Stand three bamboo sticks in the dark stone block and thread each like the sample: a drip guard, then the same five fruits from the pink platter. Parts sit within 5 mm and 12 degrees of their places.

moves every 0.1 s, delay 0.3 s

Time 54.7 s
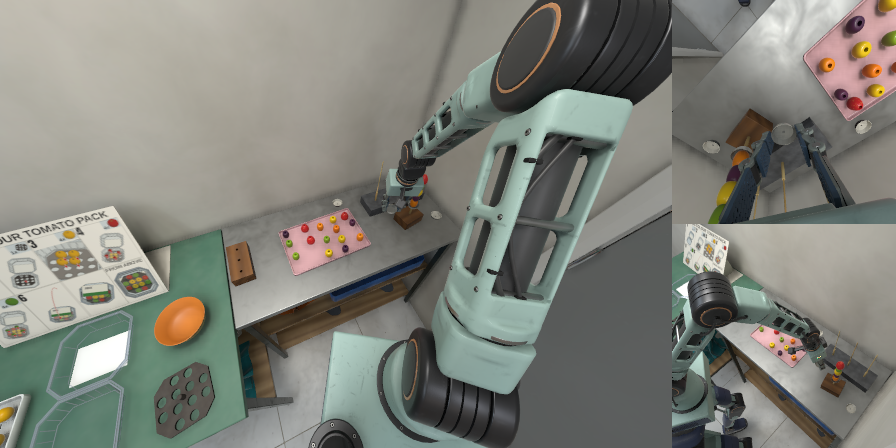C552 R551642387501596527400500502040e550513308

R509455530500490500500
R511457531500488501500
R517459533500489501500
R523463534500490500500
R529469535501492500500
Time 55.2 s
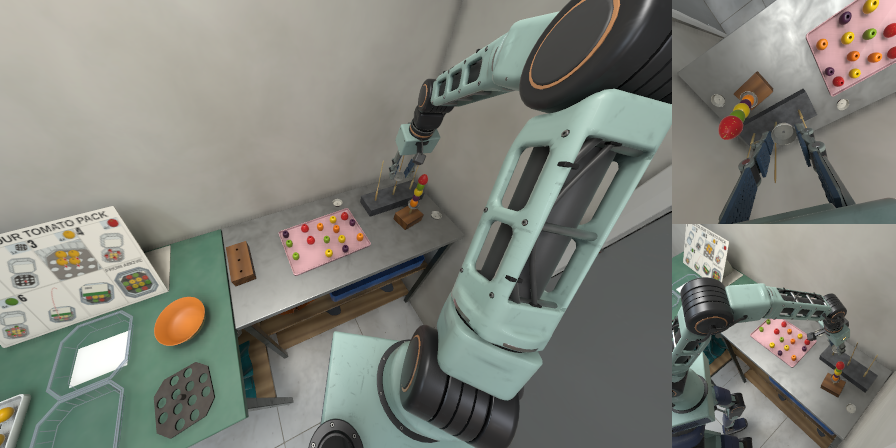C552 R555616402496597526401500484040e555512304

R534476535501493500500
R537484532501494500500
R537491529501495499500
R529497521501497499500
R519500513500498499500
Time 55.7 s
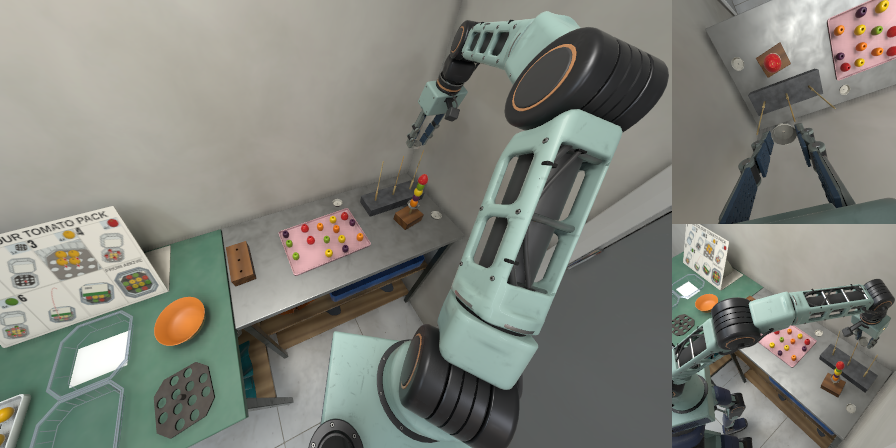C552 R569599420491597525405500468040e563523314

R508501506
R502501502
hold
hold
hold
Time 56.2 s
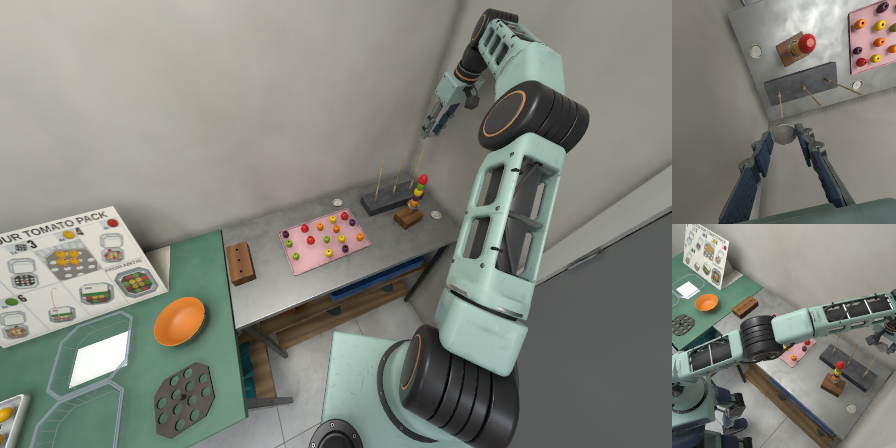C552 R580597427491597524407500463040e567538325

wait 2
R500505500
R500511501
R501519501
R501525501
R500522500
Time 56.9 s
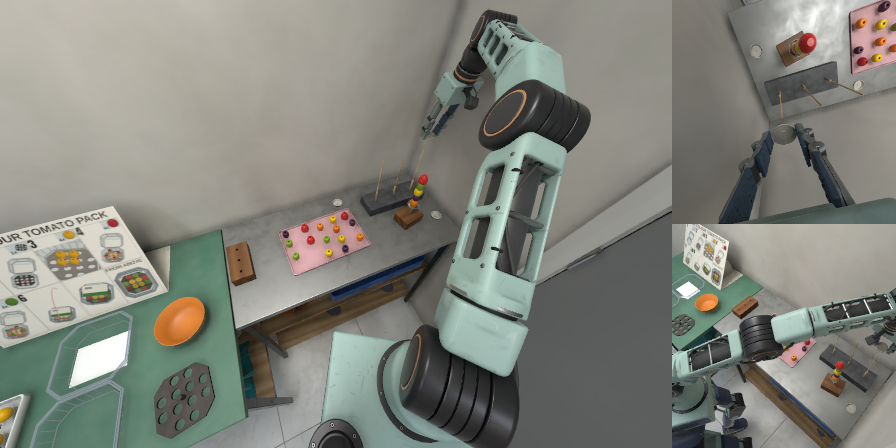C552 R580598427491597524407501463040e567538325

R500516500
R500510500
R500508500
hold
hold
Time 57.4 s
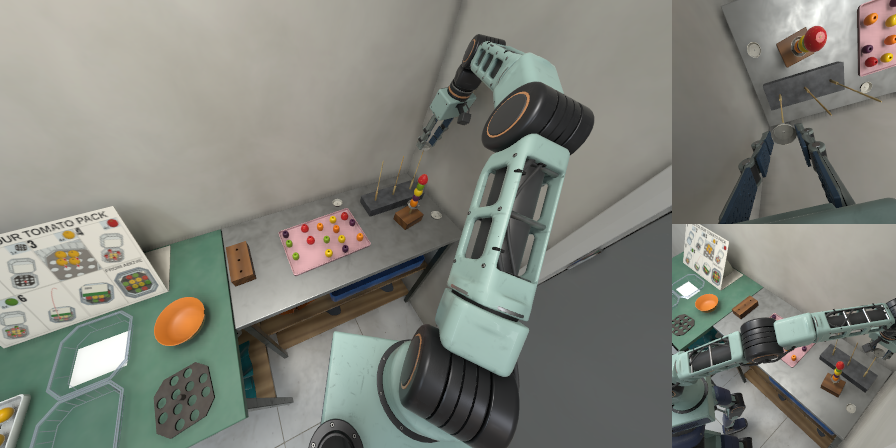C552 R581608428491597524407501463040e568539325

hold
R500506500
R500514500
R500527500
R500537500
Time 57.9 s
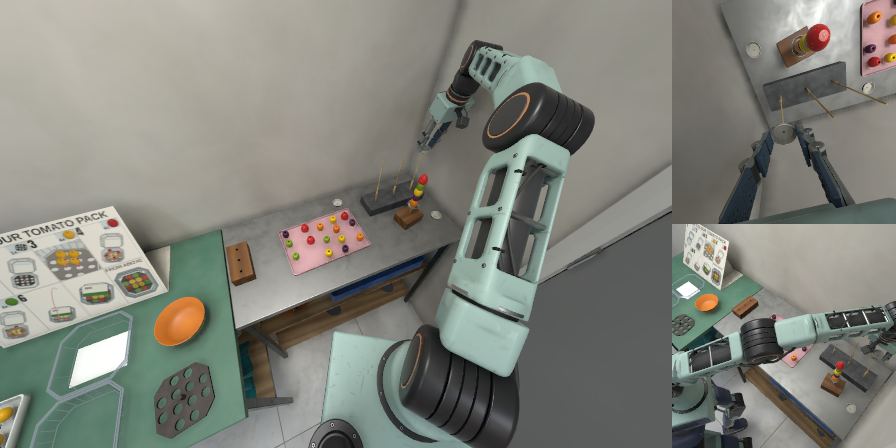C552 R581610428491597525407501463040e569539325

R500546500
R500550500e510515504
R500548500e510517504
R500542500501500500500e506515505
R500531499e502510504
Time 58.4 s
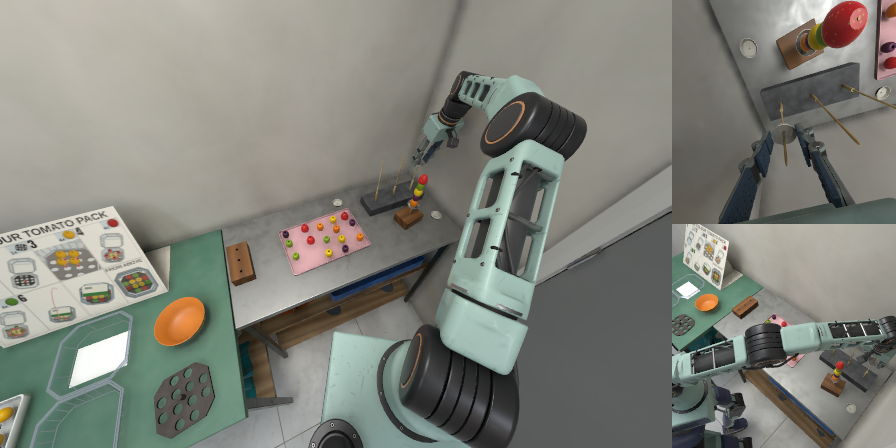C552 R581629428491597524407501463040e570542326

R500519499500500500512
R500508500
hold
R500500500
hold
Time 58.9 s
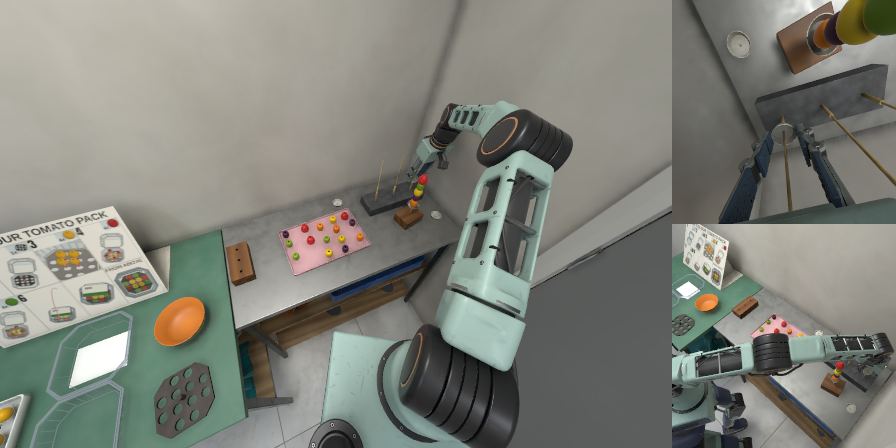C552 R581646428491597524407500463042e573549329

hold
hold
hold
R500493500
R500484500
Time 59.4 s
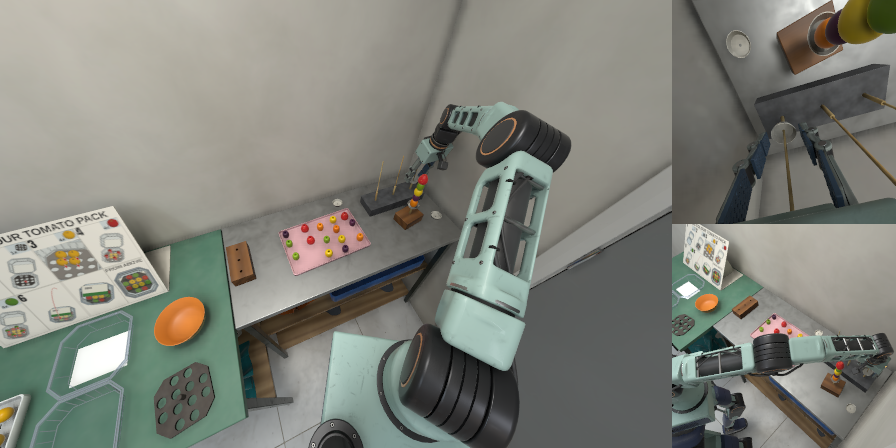C552 R581646428491597524407501463052e573550329

R500470500
R500458499
R499450499
R498446497
R495446494
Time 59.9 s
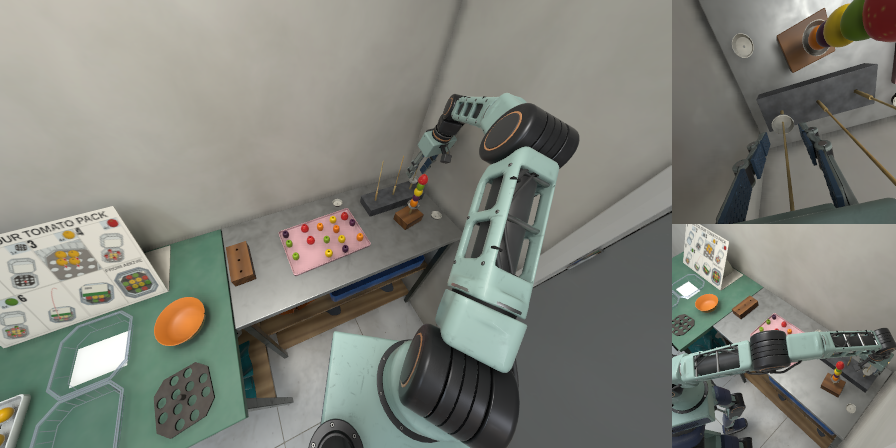C552 R581637428491596525407501463052e573547328

R493452491500500500487
R490465486
R485481480
R476496476
R467507472
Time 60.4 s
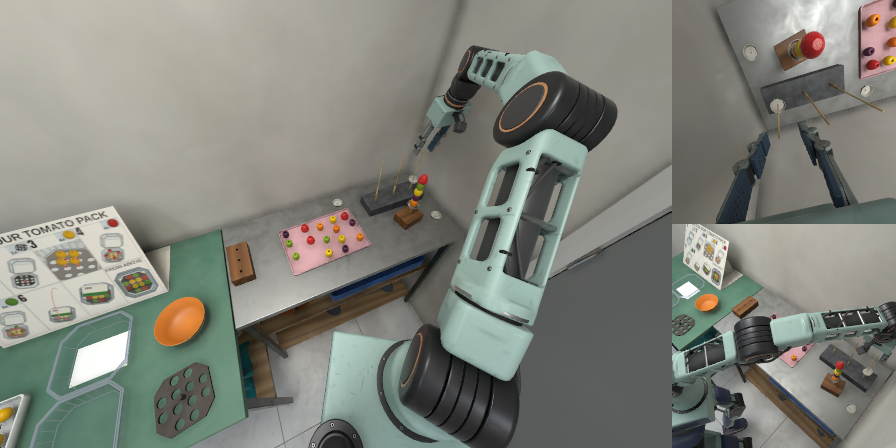C552 R578610425491596525407501463049e569535322

R460513471
R456514471
R454515473
R454516473
R454516474
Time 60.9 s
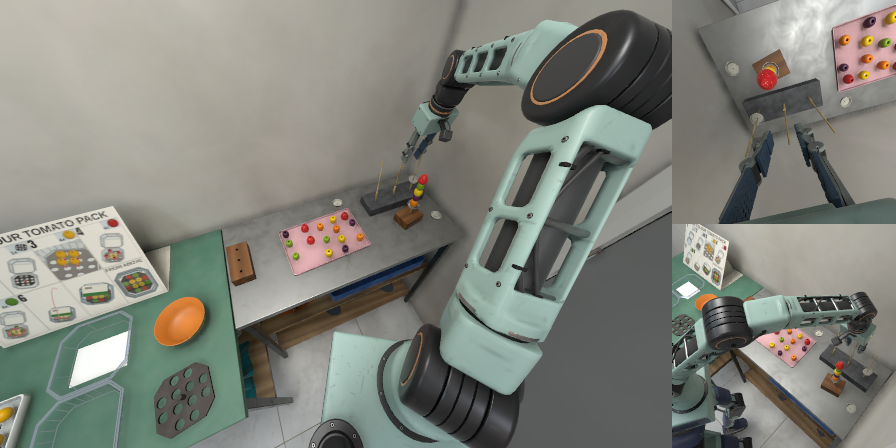C552 R562611411491596525407501463039e564519310

R455516475
R454517475
R455518476
R455520476
R456523476
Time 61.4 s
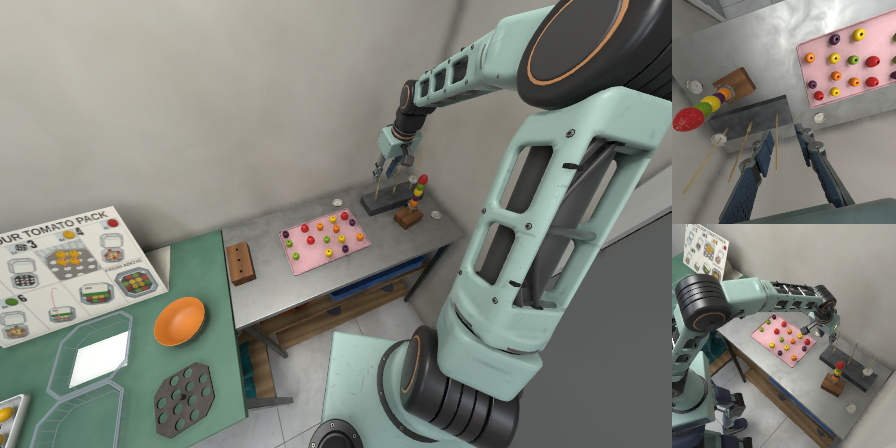C552 R537619397491596525407501463039e553511303

R458526477
R461529479
R464535481500499501500
R469541483
R478544488
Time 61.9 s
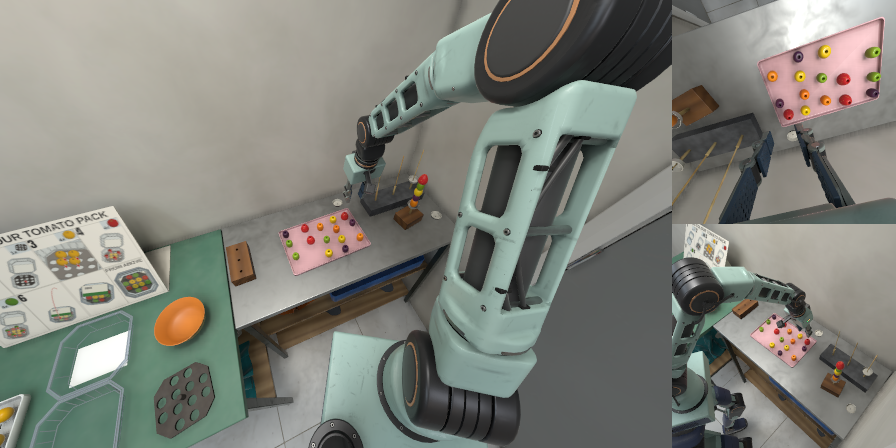C552 R513632384491596525407501463039e542509302

R486542493
R493532496
R499519498
R501509499
hold
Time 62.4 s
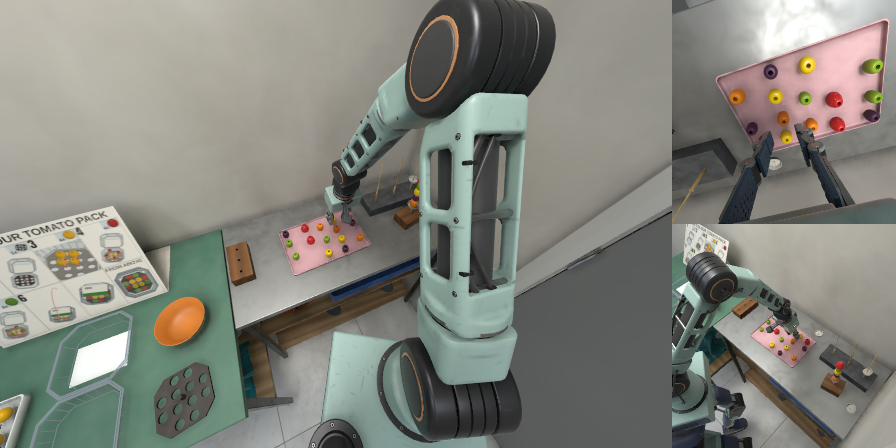C552 R500654378490596525407500463039e531516312

hold
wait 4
R499504500
R499509500
R499515501
R500518501
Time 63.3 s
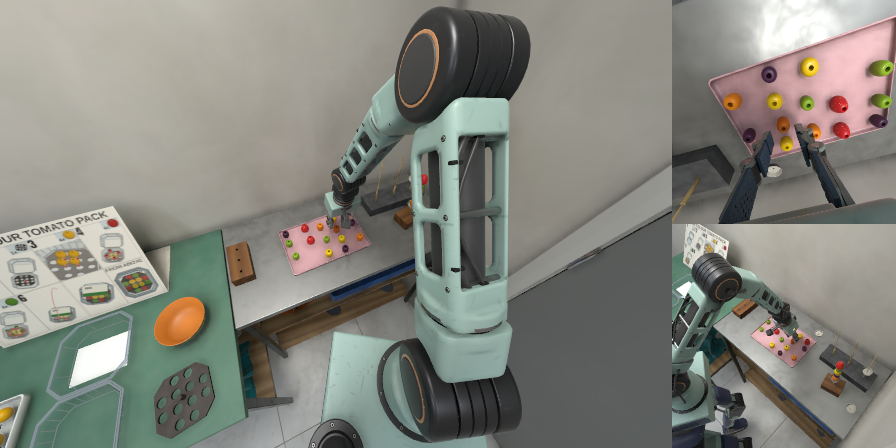C552 R500657378490596525407500463039e529518314

R501516500
R500511500
hold
R500501501
hold
